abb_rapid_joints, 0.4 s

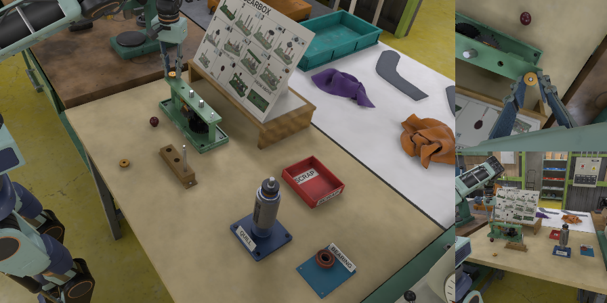R joints -155 -65 -122 76 -56 68 4, 629 68 142, 1 0 -100, -55 84 0, 27. Torso joints 442. Base. Camera 65 -837 826, 48 52 -71, 76 -64 5
MoveAbsJ [-155.2,-65.1,-121.7,76.3,-56.2,68.3,4.4], vmax, fine, tool0;
g_MoveTo 26.6;
Set_torso [441.6];
Set_base [0.0,0.0,0.0];

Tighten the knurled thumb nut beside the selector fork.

MoveAbsJ [-155.2,-64.7,-122.1,76.5,-55.3,68.3,54.4], vmax, fine, tool0;
g_MoveTo 0.0;
